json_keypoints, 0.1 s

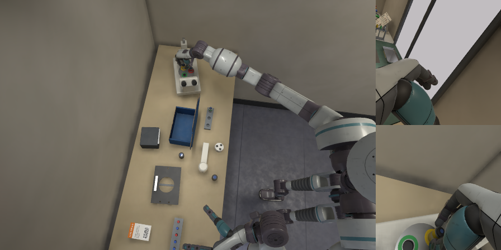R 782 -845 106, 1 0 -100, 82 -57 1, 14, tips 21 34 153, 25 81 155, 9 55 88. L 690 180 578, 78 -42 -47, -47 -88 1, 119, tips 21 14 152, 30 -130 154, 6 -130 154. Base. Camera 709 176 1518, 2 -38 -92, -100 -2 -2
{"right": {"points": [780.8, -844.7, 226.2, 768.0, -835.5, 106.1, 796.0, -855.0, 106.4], "thumb": [20.8, 33.6, 153.1], "index": [25.1, 81.0, 154.5], "middle": [8.9, 55.4, 87.7]}, "left": {"points": [596.3, 230.9, 634.1, 656.8, 118.8, 579.3, 722.4, 241.3, 577.2], "thumb": [21.4, 13.6, 151.9], "index": [29.9, -129.7, 153.6], "middle": [5.8, -130.2, 154.5]}, "base": [0.0, 0.0, 0.000]}

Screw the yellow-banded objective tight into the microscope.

{"right": {"points": [780.7, -845.0, 226.0, 770.3, -837.6, 105.8, 793.2, -853.6, 106.1], "thumb": [6.3, 39.3, 153.0], "index": [38.4, 75.8, 154.6], "middle": [8.9, 55.4, 87.8]}, "left": {"points": [596.4, 230.7, 634.0, 656.8, 118.6, 579.2, 722.4, 241.2, 577.1]}}
